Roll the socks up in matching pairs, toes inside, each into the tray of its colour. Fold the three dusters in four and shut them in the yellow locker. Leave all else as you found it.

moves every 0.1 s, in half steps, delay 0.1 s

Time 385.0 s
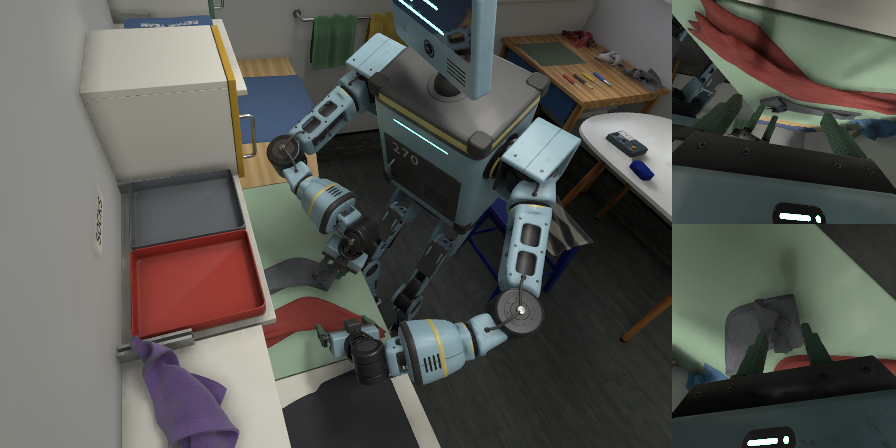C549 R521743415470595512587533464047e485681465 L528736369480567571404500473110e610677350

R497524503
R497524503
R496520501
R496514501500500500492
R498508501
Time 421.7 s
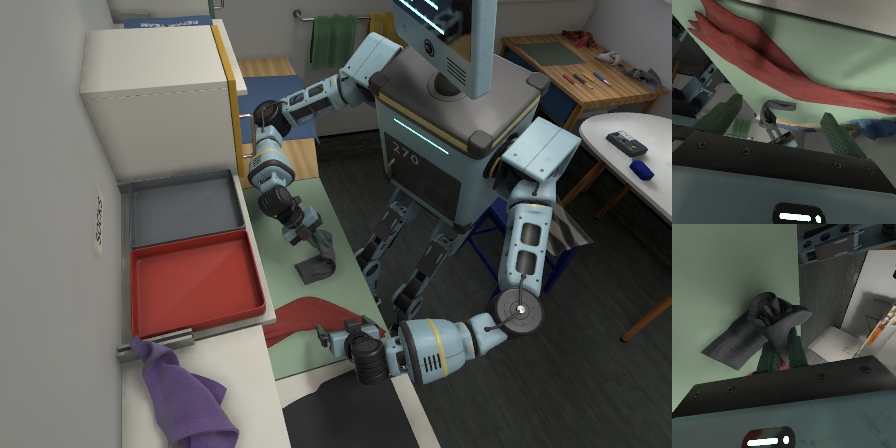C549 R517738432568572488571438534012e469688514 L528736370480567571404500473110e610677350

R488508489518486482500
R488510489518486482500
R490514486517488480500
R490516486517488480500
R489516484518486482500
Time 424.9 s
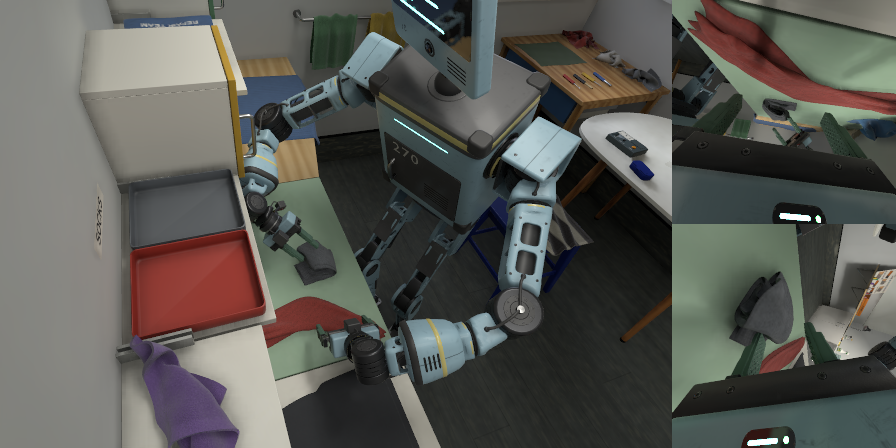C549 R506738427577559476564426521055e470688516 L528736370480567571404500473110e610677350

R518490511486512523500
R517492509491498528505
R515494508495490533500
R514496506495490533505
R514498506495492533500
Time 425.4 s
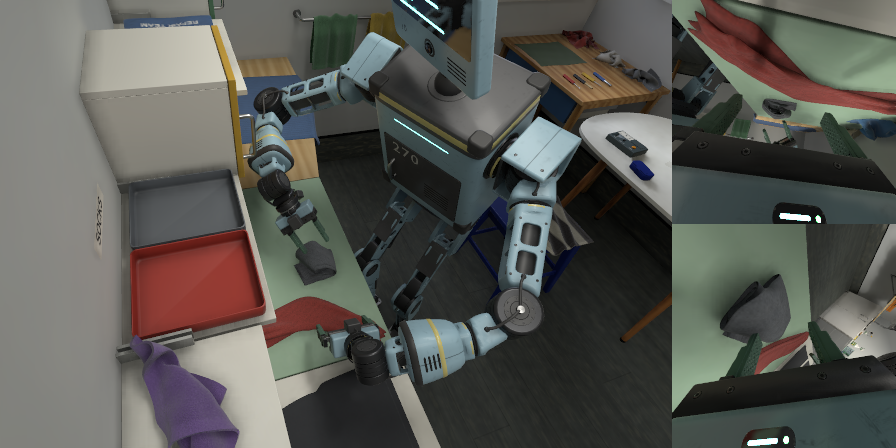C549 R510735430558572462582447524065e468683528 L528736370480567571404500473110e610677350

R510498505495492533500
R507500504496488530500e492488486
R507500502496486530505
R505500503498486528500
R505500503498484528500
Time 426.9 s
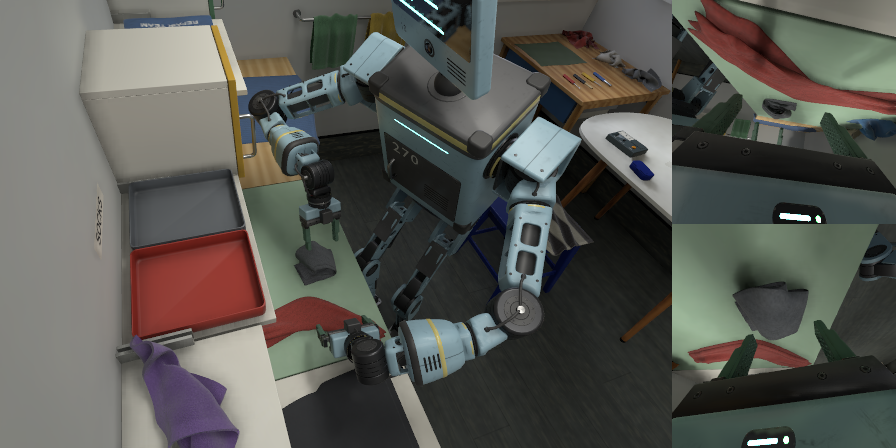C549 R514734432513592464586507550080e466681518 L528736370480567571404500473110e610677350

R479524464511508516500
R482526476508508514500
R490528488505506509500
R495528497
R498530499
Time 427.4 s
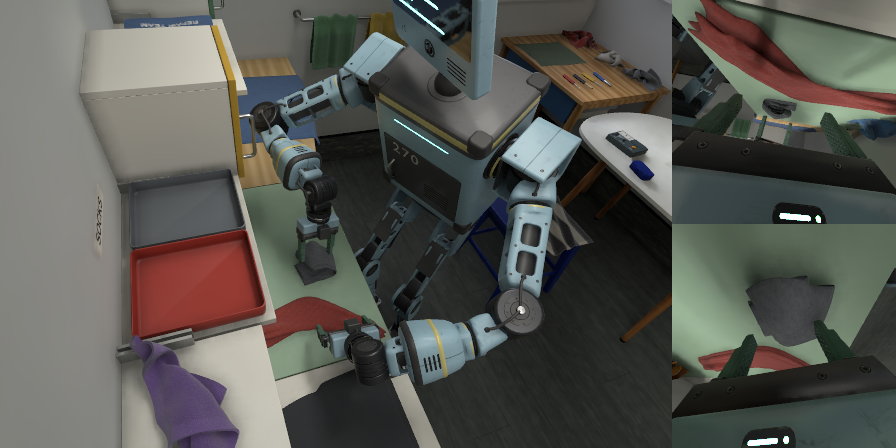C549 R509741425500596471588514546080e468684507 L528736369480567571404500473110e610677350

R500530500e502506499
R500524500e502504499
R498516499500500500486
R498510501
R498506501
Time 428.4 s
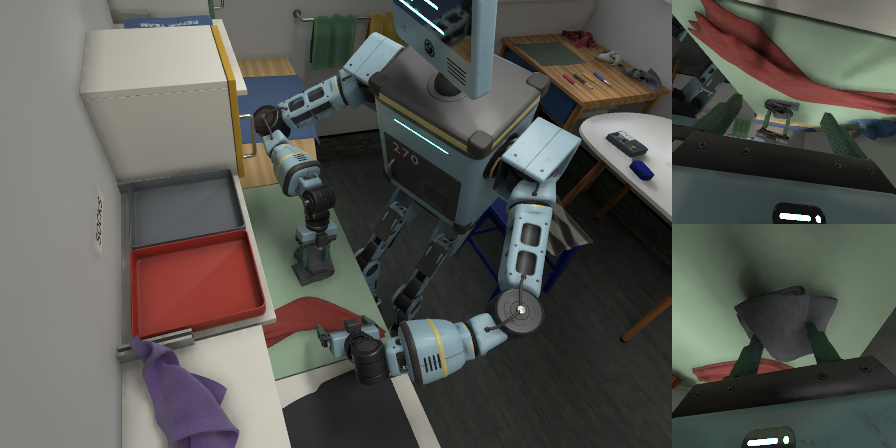C549 R509748424500596471588514546060e469686507 L528736370480567571404500473110e610677350

R499502498500500500490
R500500500500500500495
R500500500500500500504
hold
hold
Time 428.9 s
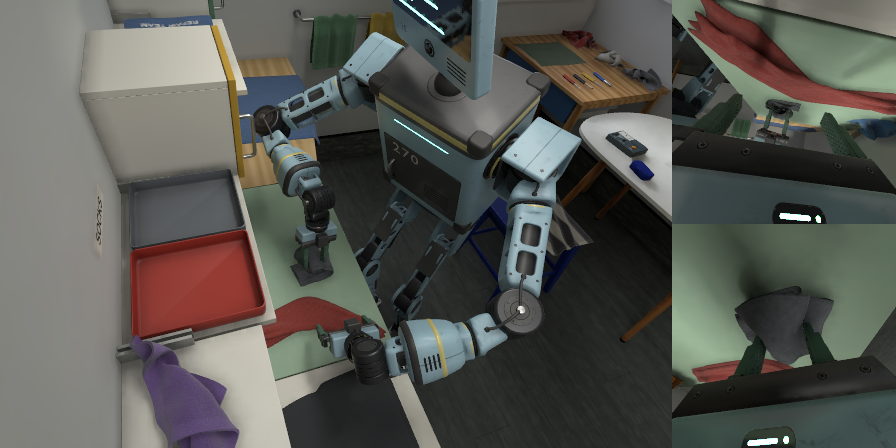C549 R509748424500596471588513546051e469686507 L528736370480567571404500473110e610677350

R500502500500500500490
R500502500500500500490
R498502501500500500490
R498500501500500500490
hold
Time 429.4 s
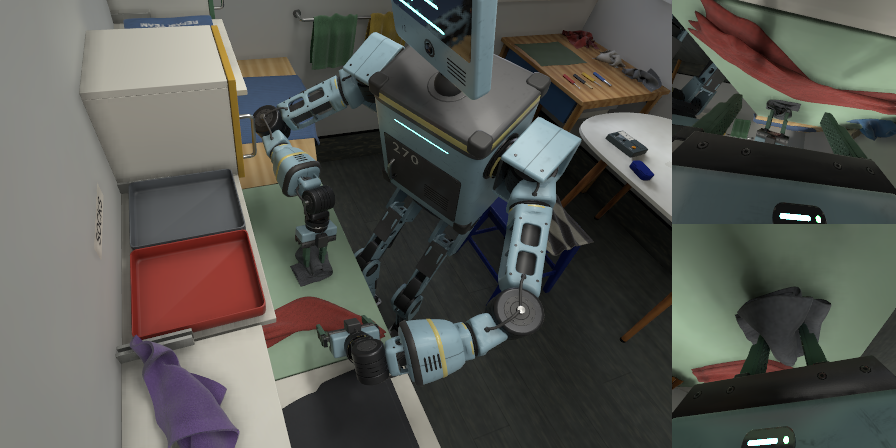C549 R509748424501596471588513546033e469686507 L528736370480567571404500473110e610677350

R499502498500500500504
R499502498500500500490
R500502500500500500490
R500500500500500500490
R500500500501500502495
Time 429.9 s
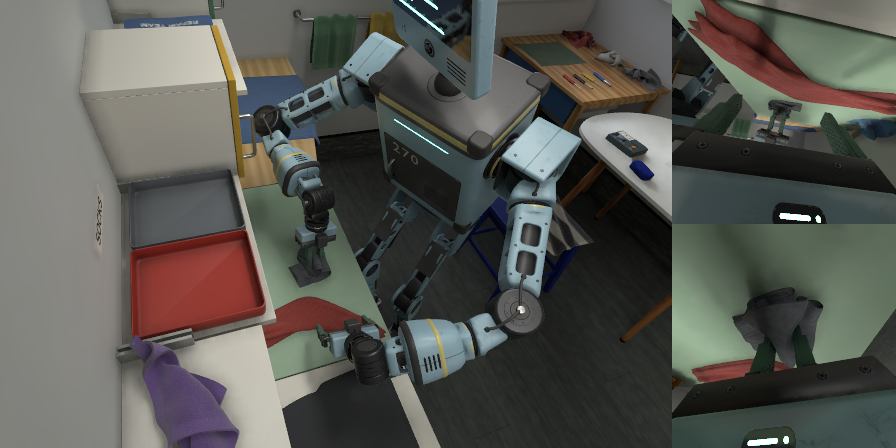C549 R509748424501596471588513546023e469686507 L528736370480567571404500473110e610677350

hold
R500502500
hold
R500502500500500500490
R500502500500500500490
hold
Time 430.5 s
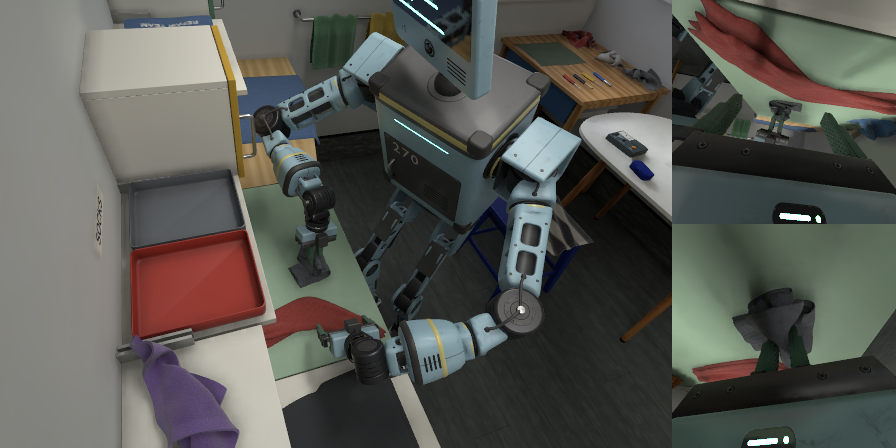C549 R509748424500596472588514546014e469686507 L528736370480567571404500473110e610677350

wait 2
R498502501500500500490
hold
R500502500500500500494
R500502500500500500494
R500502500500500500494
R500500500
R505494503
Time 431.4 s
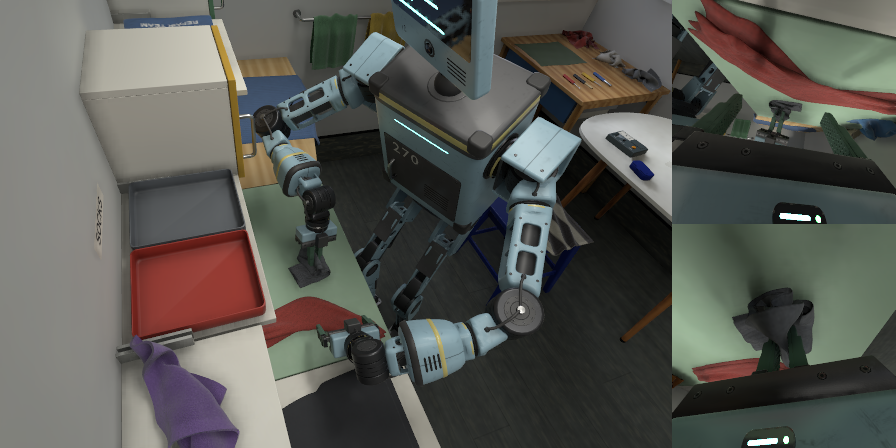C549 R509748424500596471588514546012e469686507 L528736370480567571404500473110e610677350

R510486505
R517474509
R524466512
R527468513
R527474513501500498500
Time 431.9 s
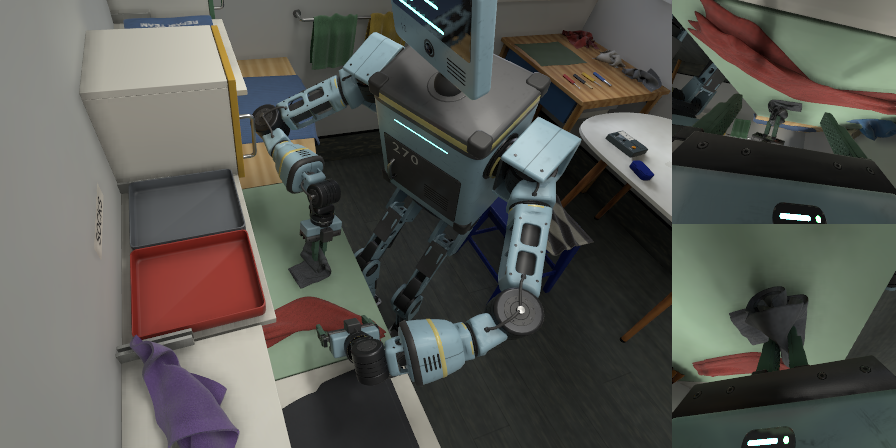C549 R512743426500596471588514546012e469685507 L528736370480567571404500473110e610677350

R527484513501500489500
R527492515501502481500
R530496518502502479500
R532494518502502479500
R530496516503502476500
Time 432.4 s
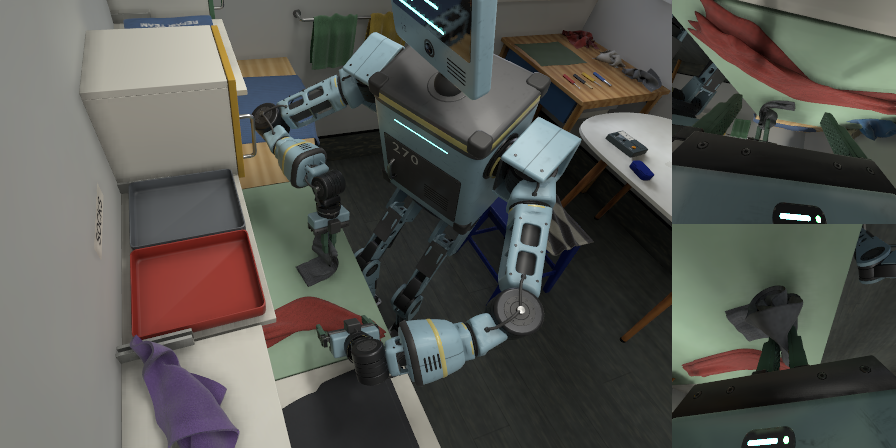C549 R520739430510595472589504545012e469686509 L528736370480567571404500473110e610677350

R525496513503500476500
R520496511501500477500
R515498508501502477500
R507500504507502475500
R502500501511502474500
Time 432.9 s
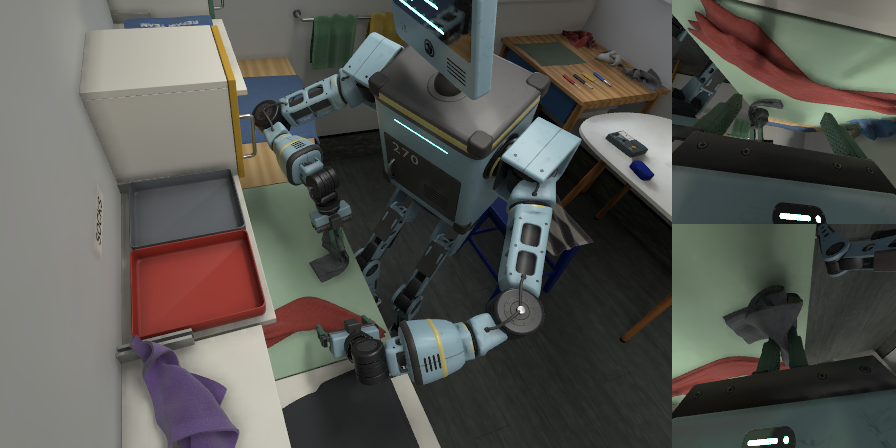C549 R526738434530592474588484544012e469686515 L528736370480567571404500473110e610677350

R498500499510502472500e497494503
R493502496510500472500
R490502495510500472500
R490502495512502471500
R488504495512502471500
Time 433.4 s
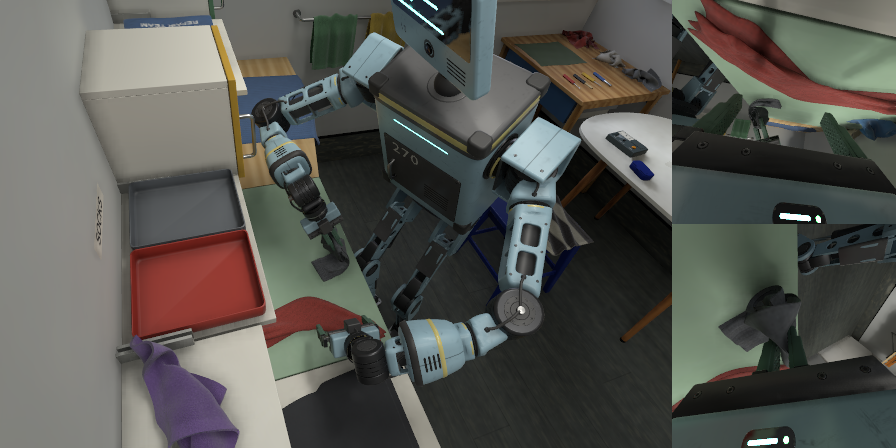C549 R525738433553583482581458541012e468686516 L528736370480567571404500473110e610677350

R488504493513500473500
R488506495515496475500
R488506495518492476500
R488508495520490475500
R489510493522488475500
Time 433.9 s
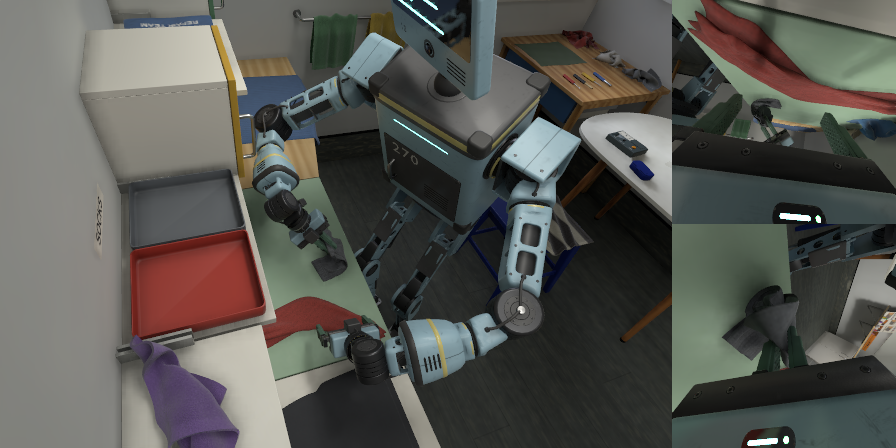C549 R522740432572569495566434534011e470689511 L528736370480567571404500473110e610677350

R488510493522488477500
R487512491520490477500
R487514491520490477500
R487512491520490477500
R492506494512494486500
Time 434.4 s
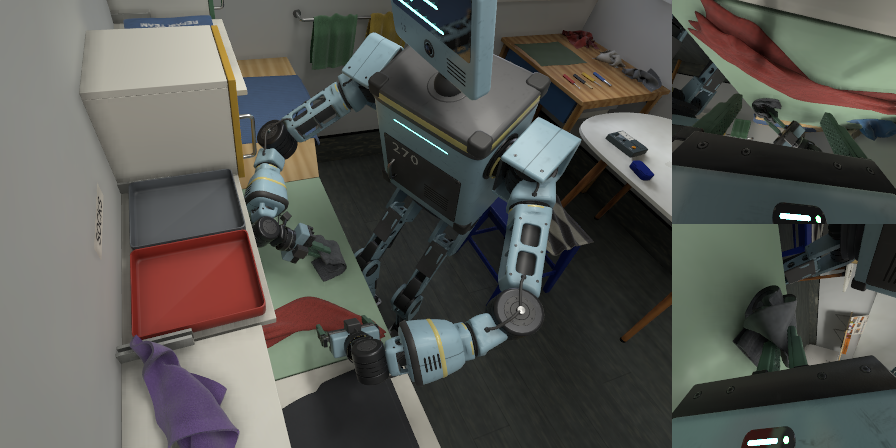C549 R519743430585550515546415525011e475693497 L528736370480567571404500473110e610677350

hold
hold
hold
hold
hold
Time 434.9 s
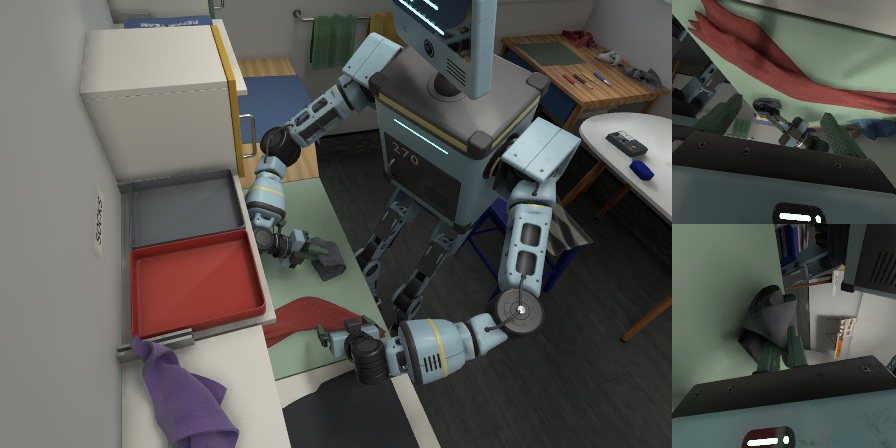C549 R518743429587544520540411522011e478694492 L528736370480567571404500473110e610677350

hold
R505496503
R512490507
R515490508e493494511
R515496508
R515504508500500500500
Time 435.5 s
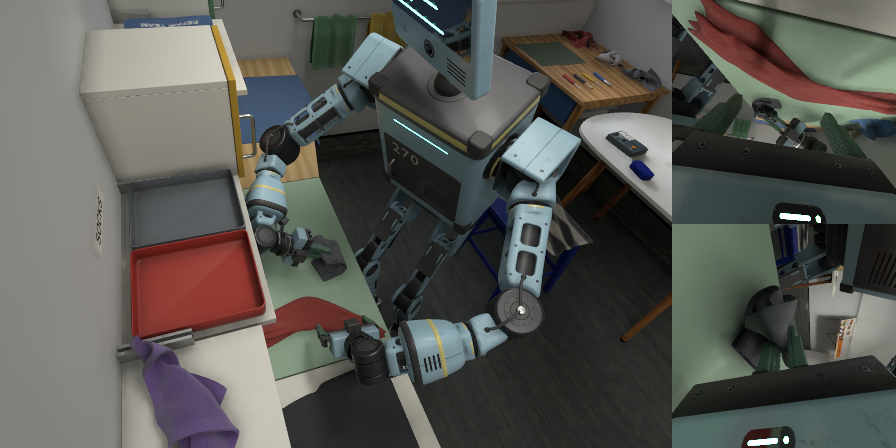C549 R520742430587544520540411522011e477694494 L528736370480567571404500473110e610677350

R515512510501500502500
R513514509499500502500
R512512507499500502508
R507506502499500502500
R502502499499500502510
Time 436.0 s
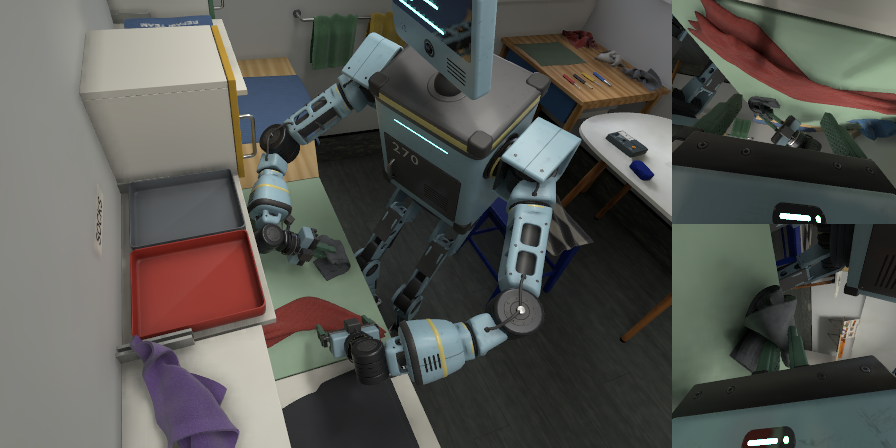C549 R524744433586546520542412523013e477695496 L528736370480567571404500473110e610677350

R500500500500500500507
R500500500500500500507
hold
R500498500
hold
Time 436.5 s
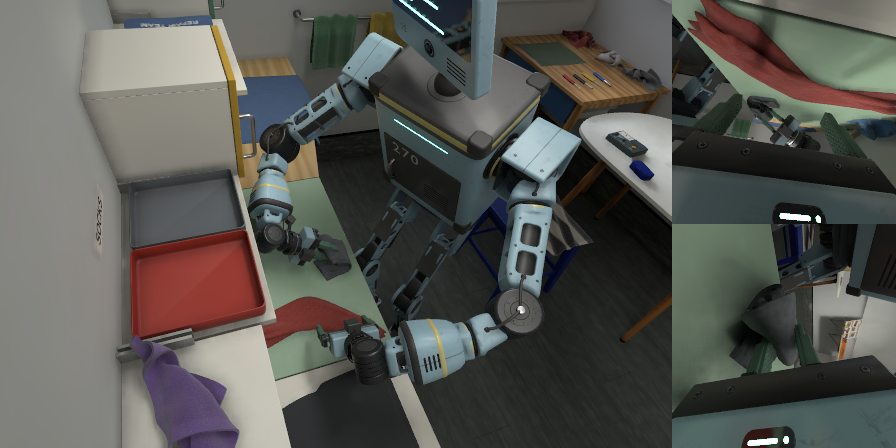C549 R524745432586547519543413523030e477695496 L528736370480567571404500473110e610677350

hold
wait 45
R498500499500502500505
R488496493496508501500
R478490488492516502506
R473484487490520503500
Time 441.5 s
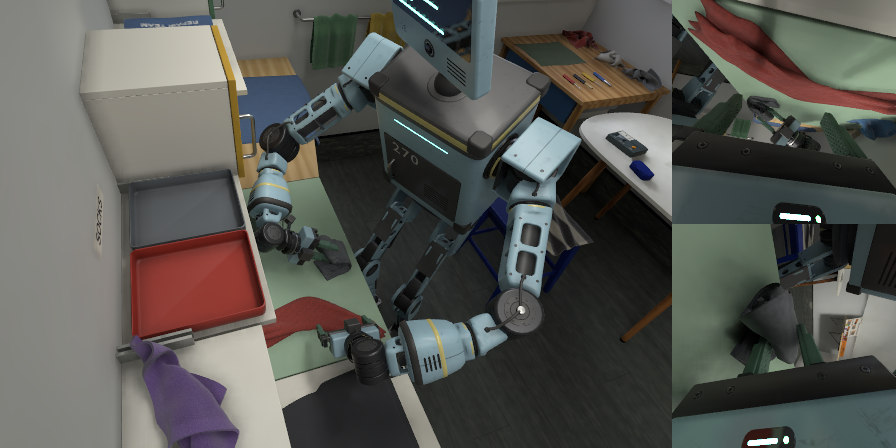C549 R523744432586548516544413523035e476694497 L528736369480567571404500473110e610677350

R474480489491520505505
R484480496488522510500
R497482505486522517505
R506480515485522519500
R510478518483522520505
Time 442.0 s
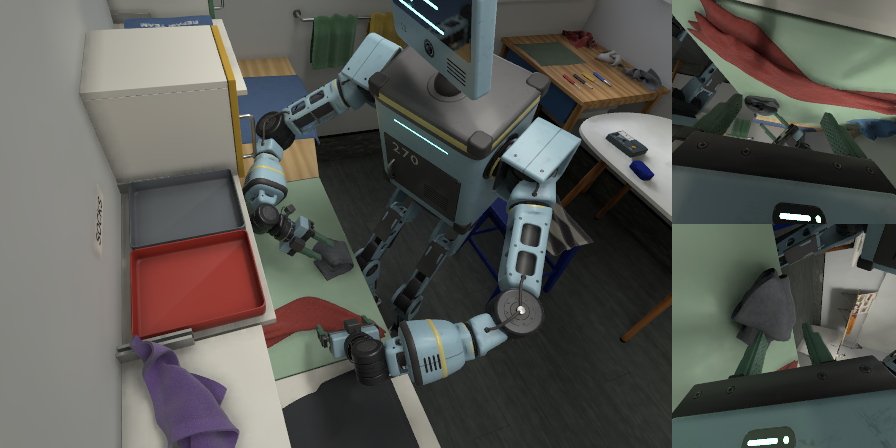C549 R518740430584554496553418522050e472692510 L528736369480567571404500473110e610677350

R511480517485520519500e486474567
R510482514485518519505
R509486510487508525500
R509492508490498530505
R508496506493494531500
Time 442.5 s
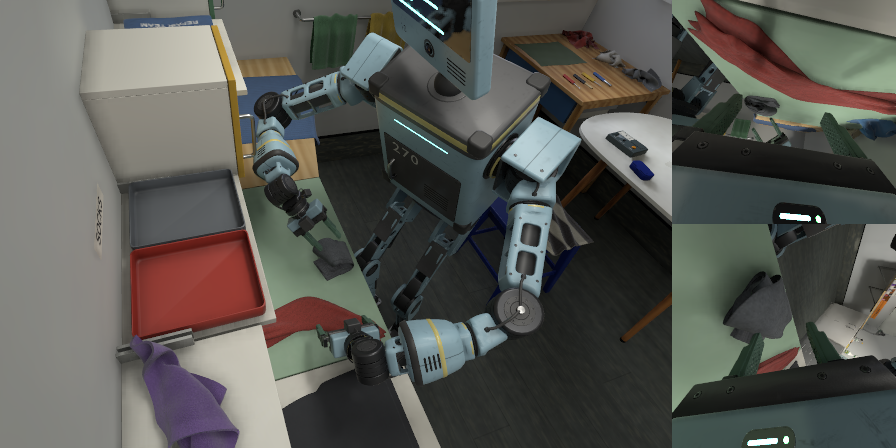C549 R521734434567569472574437523060e469686525 L528736370480567571404500473110e610677350

R506498507493492531505
R506498505493490531500
R504498505493492531503
R503498503493490533500
R503500503496488535503
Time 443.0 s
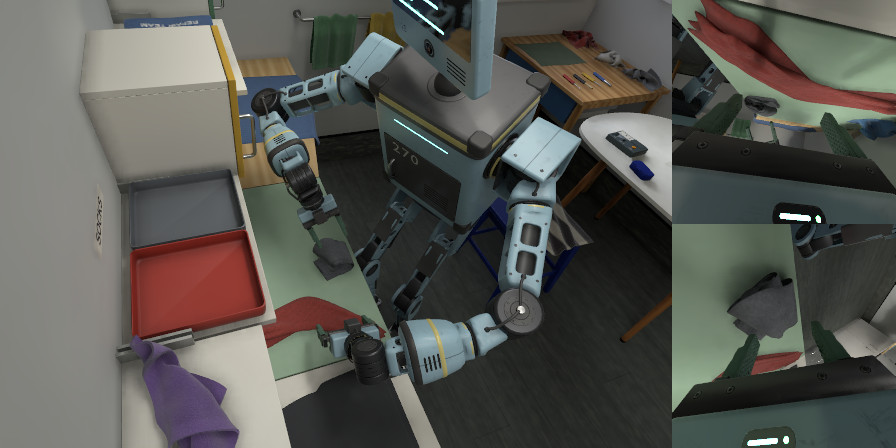C549 R522733436546584470587464532073e467682524 L528736370480567571404500473110e610677350

R502500501495486533500
R501502502495486533504
R502502501496486535500
R502500499495488533500e499498467
R500500500497492520500
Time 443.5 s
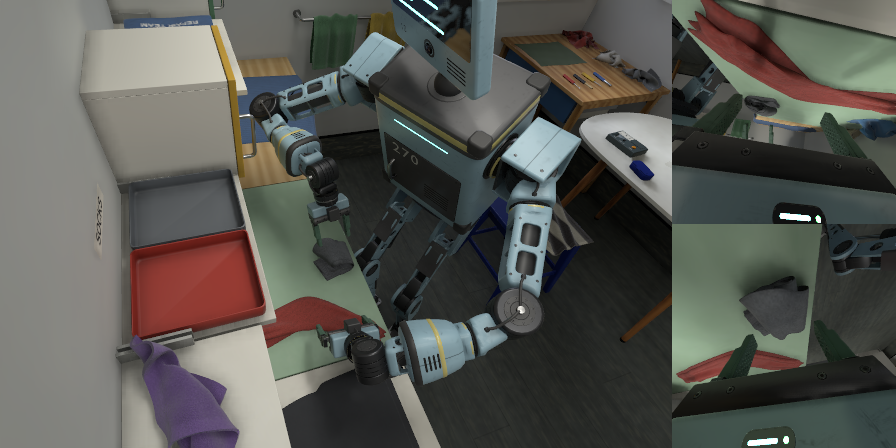C549 R523734436520593469589495545080e467683517 L528736370480567571404500473110e610677350

hold
R500500500500500500500
hold
hold
B502504500
B504510500
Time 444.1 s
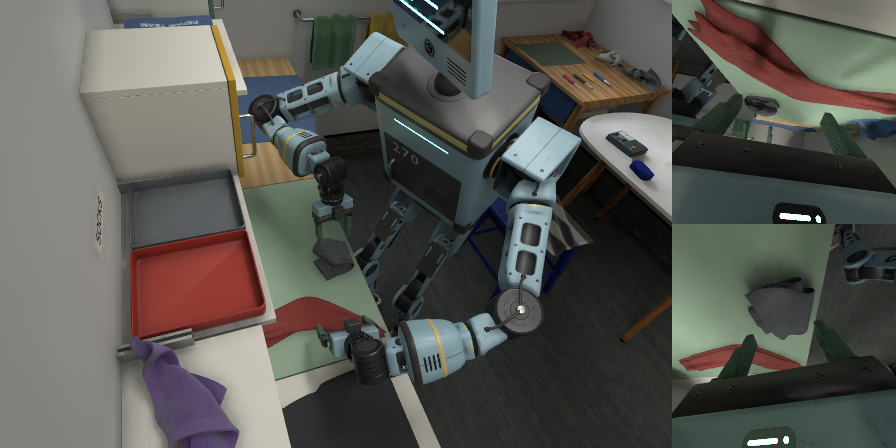C549 R523733436513594469588503548080e467682514 L528736370480567571404500473110e610677350

B507517500
B510523500
B512528500
B514531500
R500500500 B515533500
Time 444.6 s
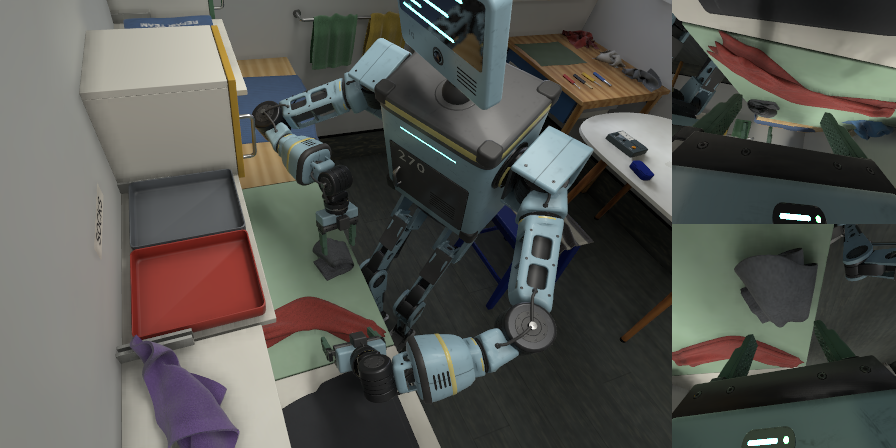C549 R526733428513594468588503548080e470682504 L531736361480567571404500473110e614677340

B514533500
B513531500
B512528501
B510524501
B508518500
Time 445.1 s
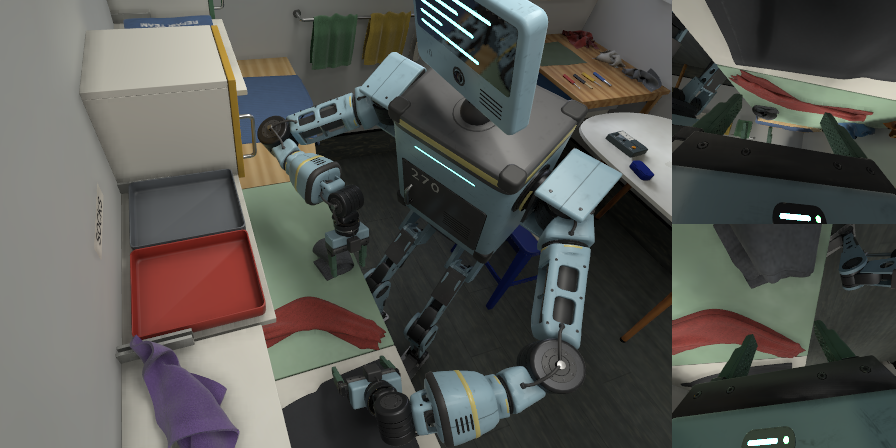C549 R533733408513594469588503548080e477682486 L538736341479567571404500473110e620677322

B505512500
hold
hold
hold
hold
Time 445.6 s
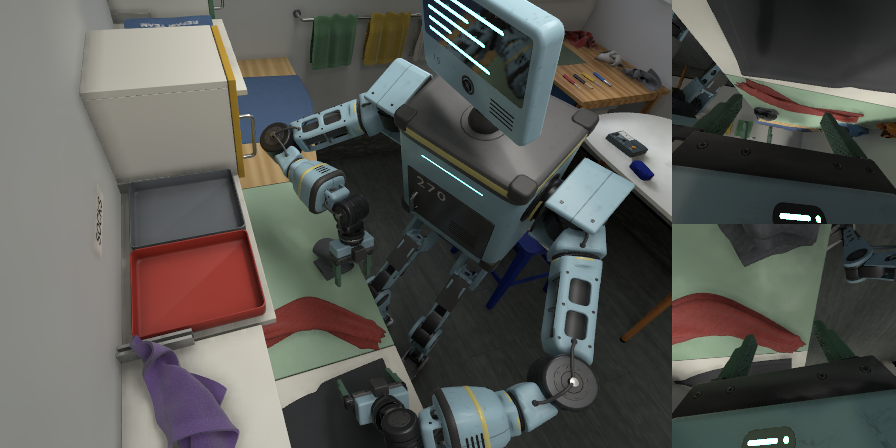C549 R535733402513594469588503548080e479682480 L541736336479567571404500473110e623677316

hold
hold
hold
hold
R508500483504514501493
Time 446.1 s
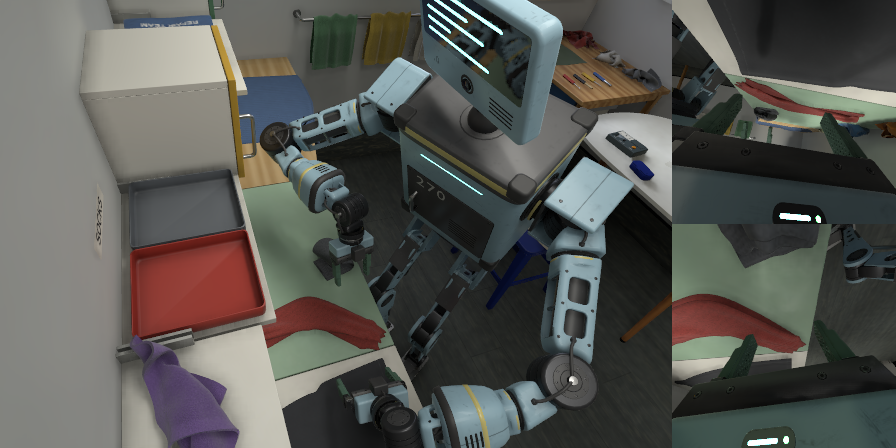C549 R535733402513594469588503548080e479682481 L541736336480567571404500473110e623677317

R516502468511528501486
R518504461511532501500
R516504464511532501493
R516504464511532501500
R516504464511532501493
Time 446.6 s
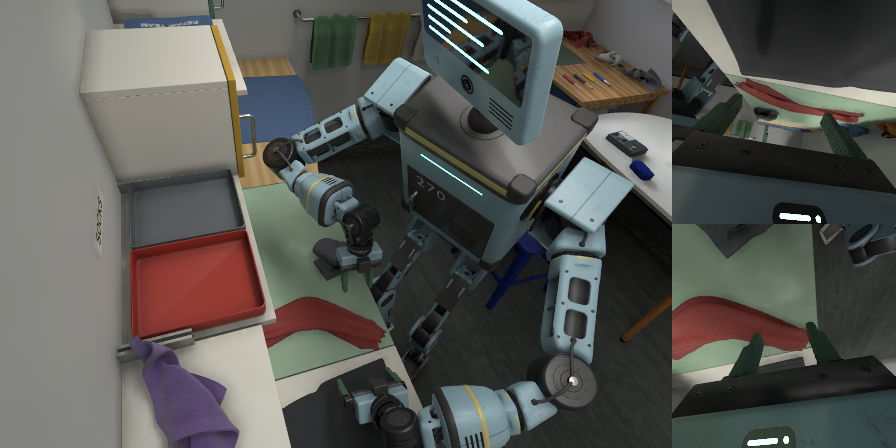C549 R539734395506596474596501527059e483687467 L541736336480567571404500473110e623677316

R516504464510534499500
R517506466510534499493
R517508466511532501500
R517508466511532501495
R518510463512530499500
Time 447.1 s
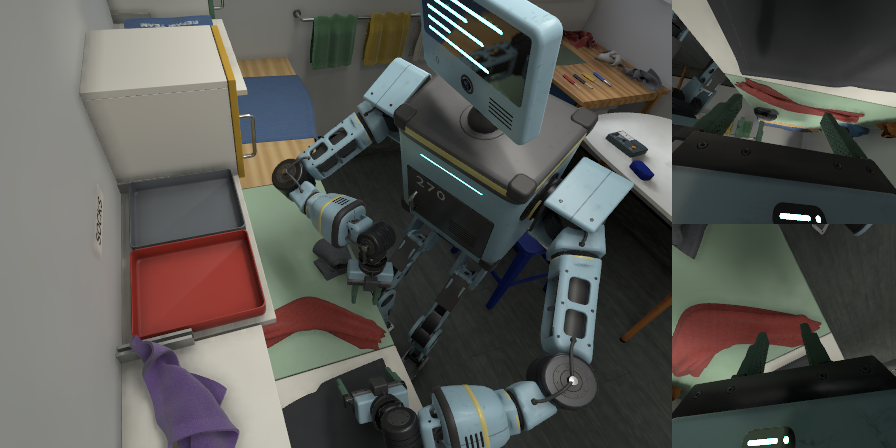C549 R543735386500598482600499498045e491691451 L541736336480567571404500473110e623677316

R522516460512526497495e535506450
R521524458512524497500
R519528459512526497496
R518530468510526497500
R513530480510524497500
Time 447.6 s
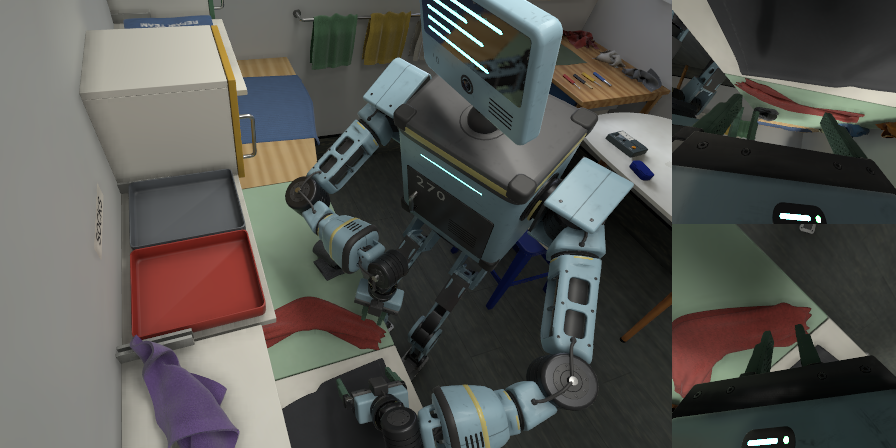C549 R549741375499600495595500469031e502694438 L541736336480567571404500473110e623677316

R506530492506514498500
R501530498
R500530500
R500528500
R498516501
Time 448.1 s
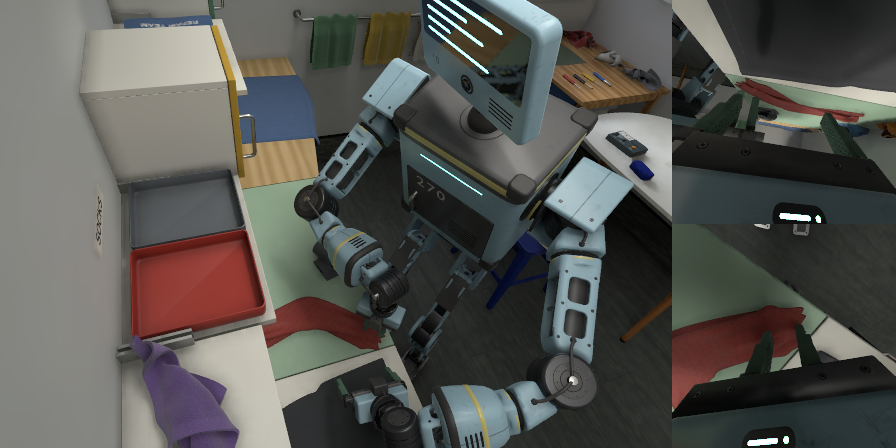C549 R551748372500600500591500459031e507698436 L541736336480567571404500473110e623677316

R500504500
R500500500
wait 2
R500502500
R500504500
R500506500
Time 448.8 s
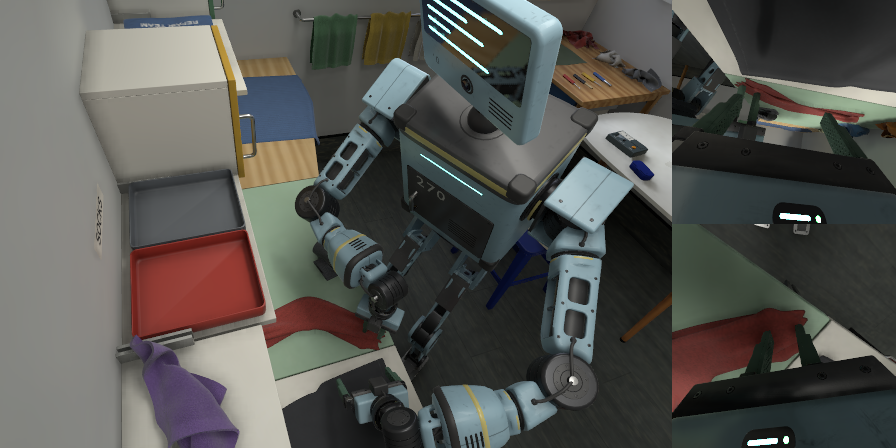C549 R551751372500600500591500459031e508698437 L541736336479567571404500473110e623677316

R500506500
R500508500
hold
hold
R500506500500500500490
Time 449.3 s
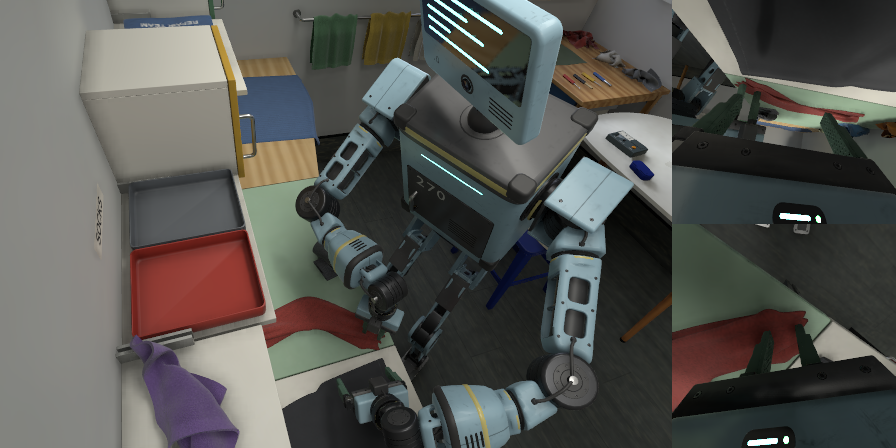C549 R551752372500600500591500459031e508699437 L541736336479567571404500473110e623677316

R500506500500500500490
hold
hold
R501504502501500498493
hold
R500506500
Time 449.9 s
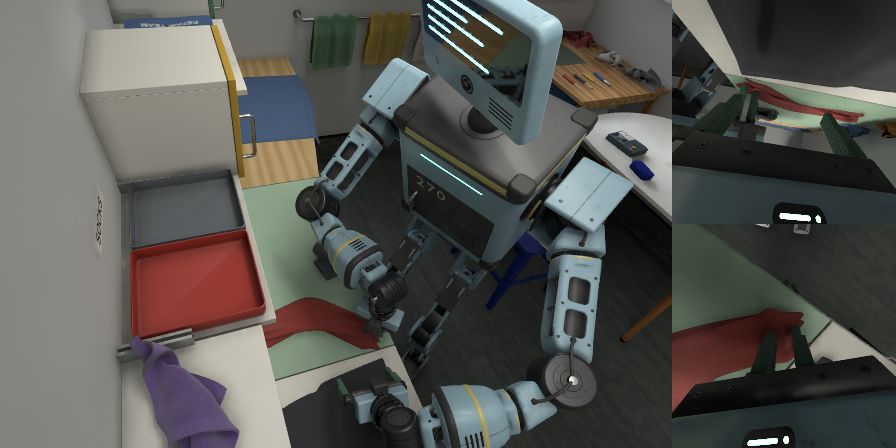C549 R551752372500600500591500459022e508699437 L541736336480567571404500473110e623677316

R500506500
R501506502500500500493
hold
R501506502500500500497
hold
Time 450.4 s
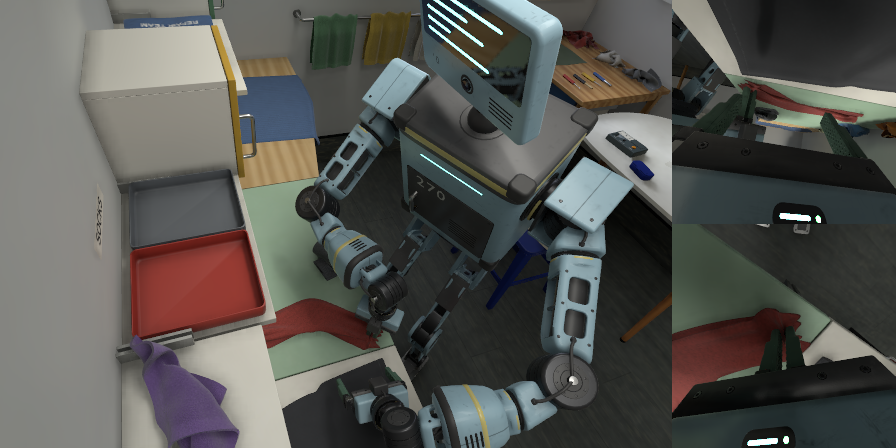C549 R551752372500600500591500459004e508699437 L541736336480567571404500473110e623677316

hold
hold
hold
R500506500502500499490
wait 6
R497494503495500491500
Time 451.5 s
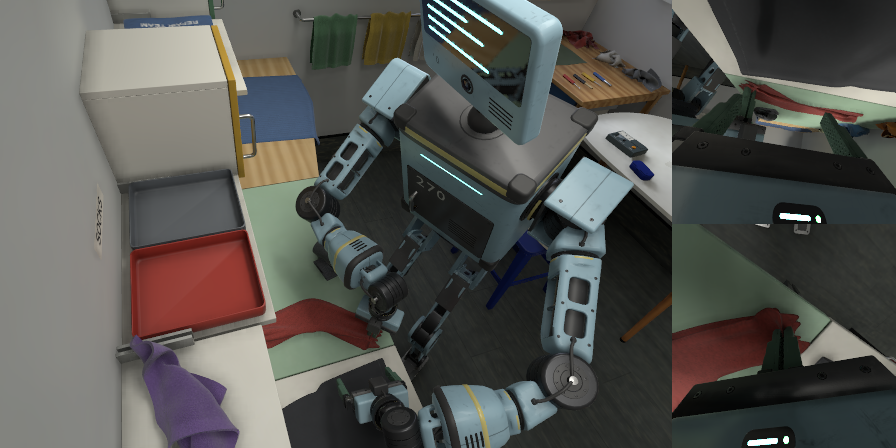C549 R551752372500600500591500459003e508699437 L541736336479567571404500473110e623677316

R495486504493502483500
R493482504492502479500
R495478504492500479500
R495478504490500480500
R495478504490500482500
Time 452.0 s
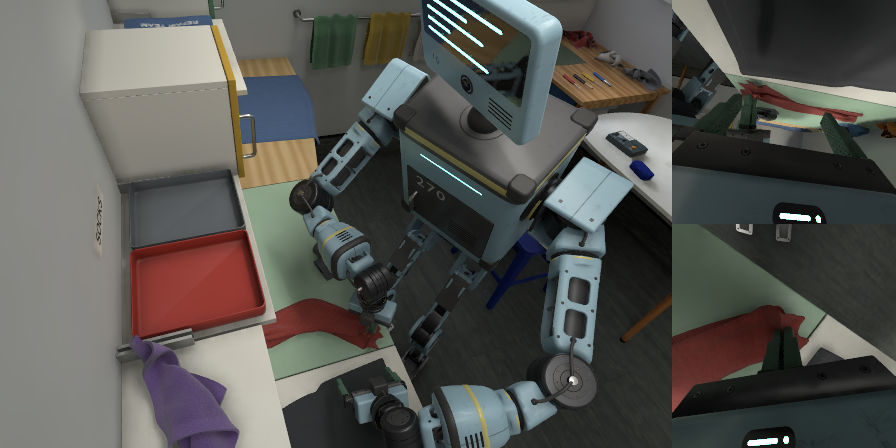C549 R550747373515599493590483459003e503700443 L541736336479567571404500473110e623677316

R497486503494500487500
hold
hold
hold
hold
R505512494505500509500
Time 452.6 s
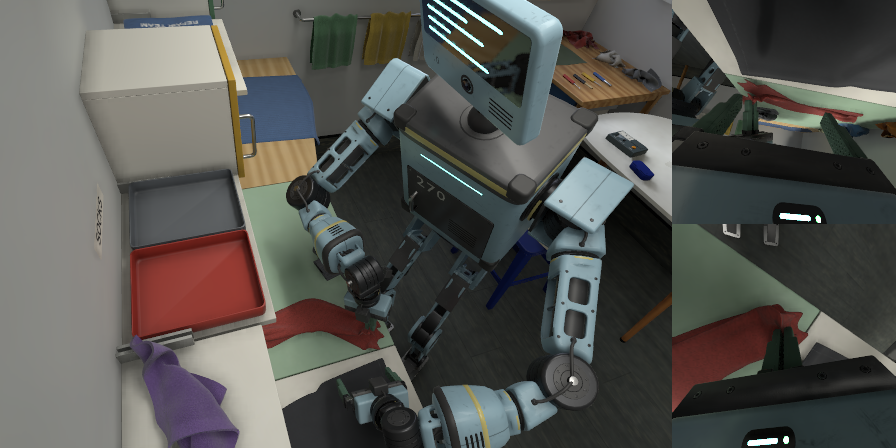C549 R549745373523597490588475459003e501700448 L541736336479567571404500473110e623677316

R512522490509500516500
R513522488510498520500
R508518491508498521500
R505514494508500521500
R501510498508500519510
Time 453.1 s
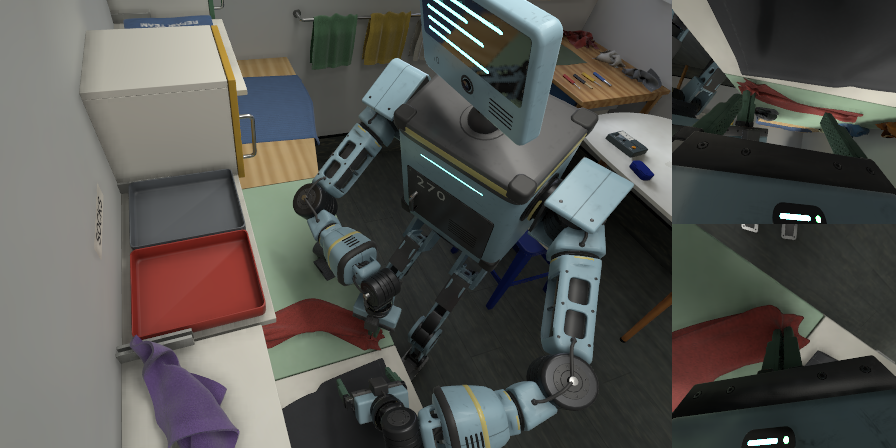C549 R552750371507600497591493459003e506699440 L541736336480567571404500473110e623677316

R499504498505500511508
hold
hold
R501500502500500500512
hold
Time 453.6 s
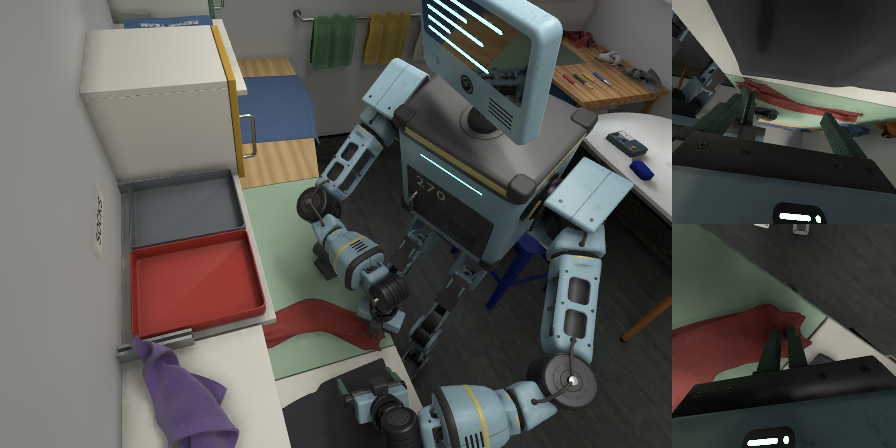C549 R552751371500600500591500459011e509698436 L541736336480567571404500473110e623677316

hold
hold
R498502501500500500511
hold
R496500501500500500512
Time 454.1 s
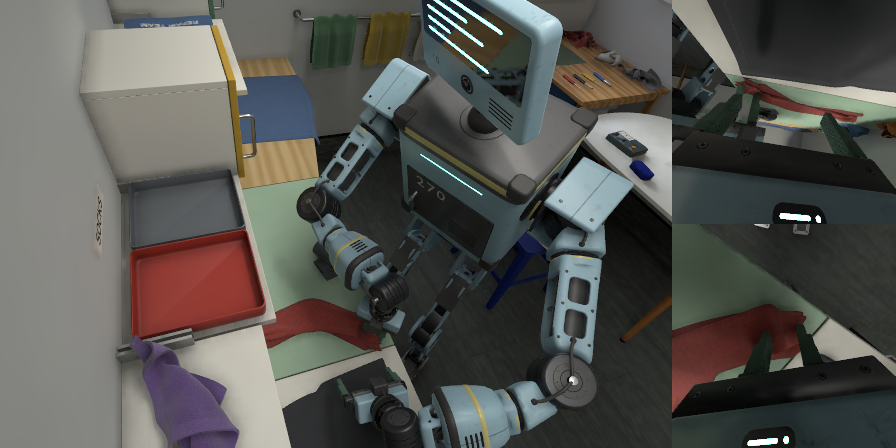C549 R551751371500600500591500459034e509698436 L541736336480567571404500473110e623677316

R494500502
R494500502
R497500503
hold
hold
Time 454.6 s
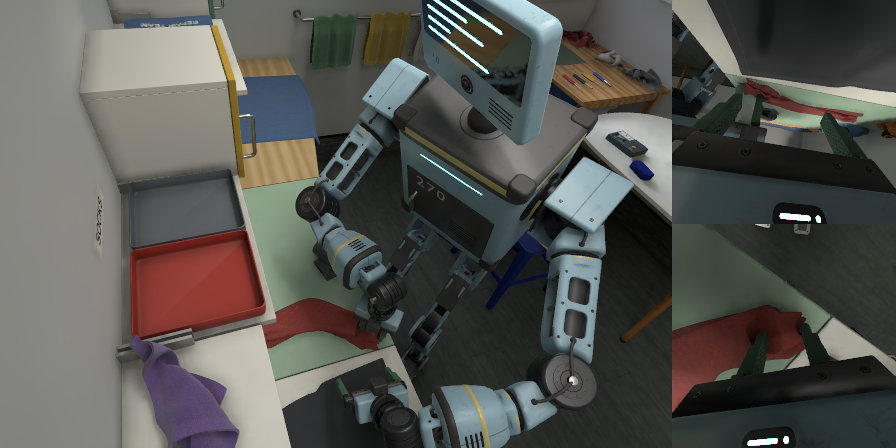C549 R550751371500600500591500459046e508698437 L541736336479567571404500473110e623677316

hold
R498502501501500504500
R496506499505500509500
R496510499505500511500
R498508501
R500506500
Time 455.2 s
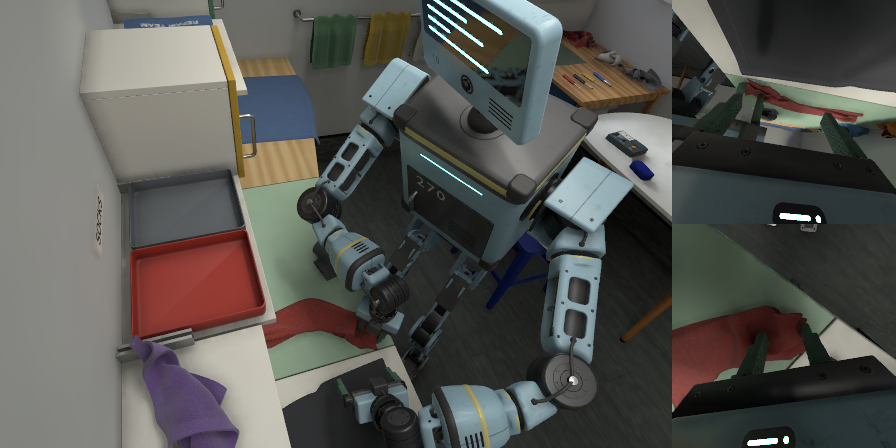C549 R550752371496600502591505459046e509698435 L541736336480567571404500473110e623677316

R500508500
hold
hold
R498506501500500500490
R498506501500500500490
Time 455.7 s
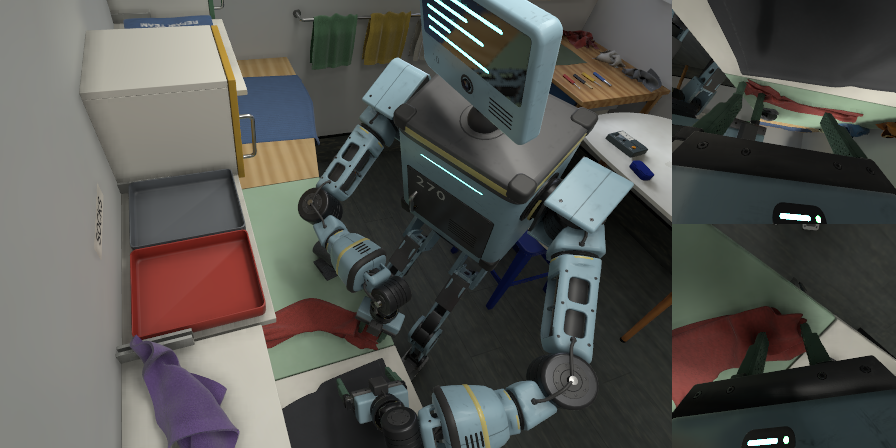C549 R550752371494600503591507459045e510698434 L541736336480567571404500473110e623677316

hold
hold
R501506502500500500490
R501506502500500500490
R501506502502500499504
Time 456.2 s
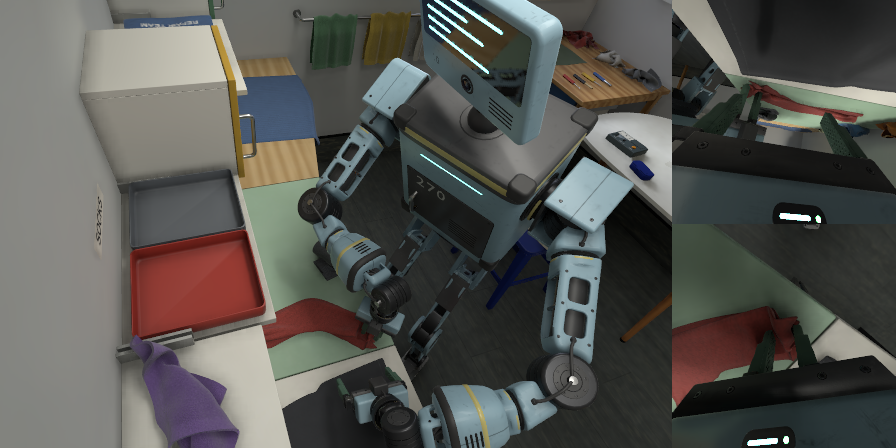C549 R550752371493600503591507459026e510698435 L541736336480567571404500473110e623677316

hold
R500506500500500500493
hold
hold
R502506501
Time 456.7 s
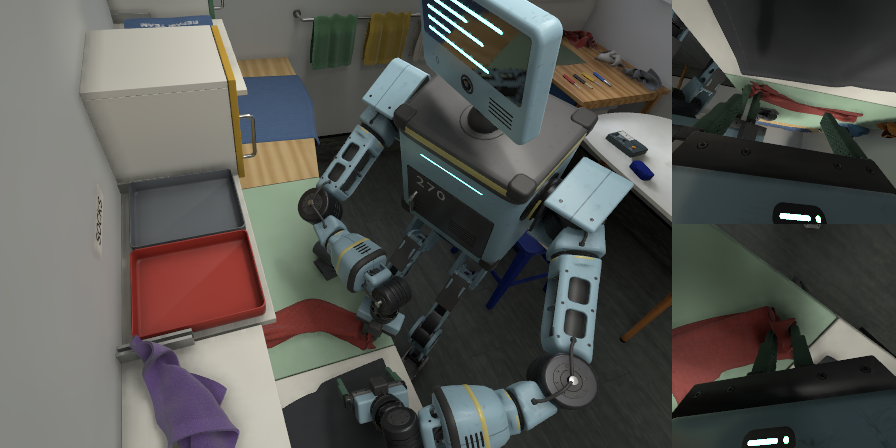C549 R550752371493600503591508459020e510698434 L541736336479567571404500473110e623677316

R502506501501500498490
R502506501501500498490
R501506502499500498503
hold
R501508502500500500493
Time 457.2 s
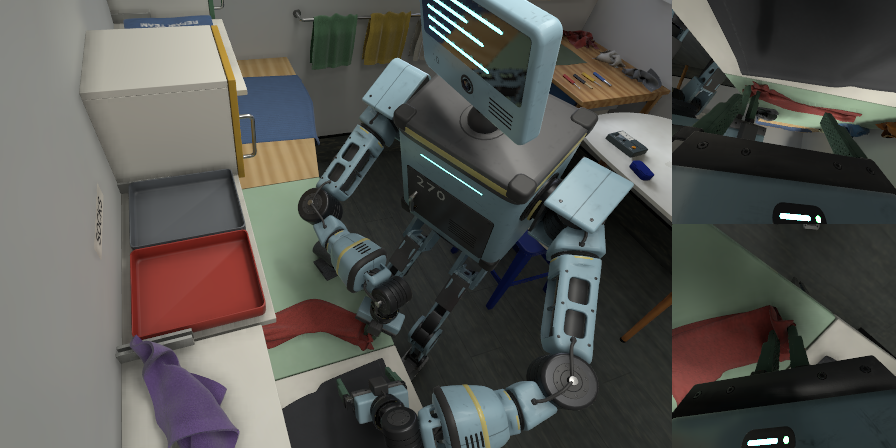C549 R550752371493600503591507459014e510698434 L541736336479567571404500473110e623677316

hold
R501506502
hold
hold
hold
hold
hold
hold
R501508502
hold
hold
hold
R501506502
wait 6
R501508502
hold
hold
R501506502
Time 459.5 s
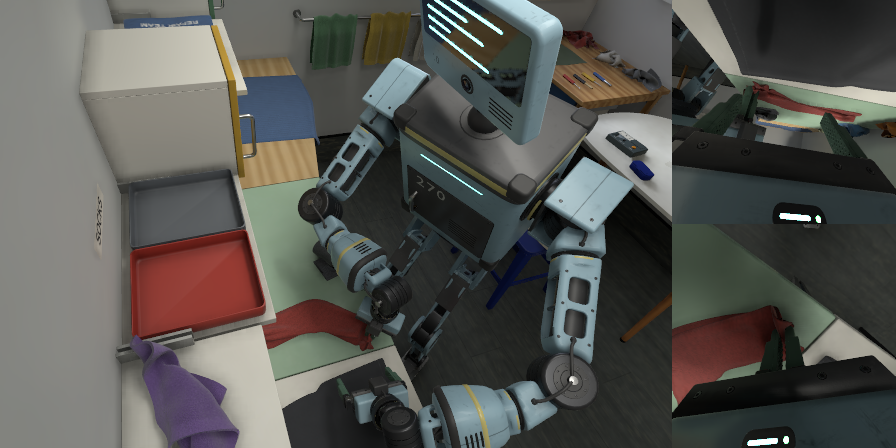C549 R550752371493600502591508459006e510698434 L541736336479567571404500473110e623677316

hold
hold
hold
hold
hold
R501508502
hold
hold
R501506502
hold
hold
hold
hold
hold
R501508502
hold
hold
R501506502
hold
hold
hold
hold
hold
hold
R501508502
hold
hold
R501506502
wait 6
R500492500497500488500
R501484502492500479500
